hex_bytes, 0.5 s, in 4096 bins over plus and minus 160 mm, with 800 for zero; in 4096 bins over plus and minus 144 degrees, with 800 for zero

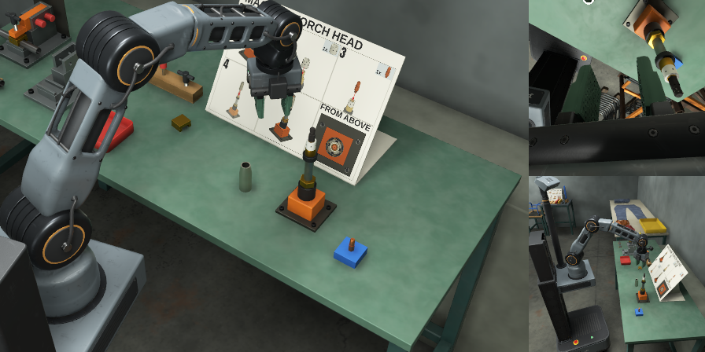R 44 1005 1195, 0 100 0, 98 0 19, 40. Base. Camera 1261, 2 71 71, 100 -3 0

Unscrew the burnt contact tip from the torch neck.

5C7B237C38007FF92B921800800800
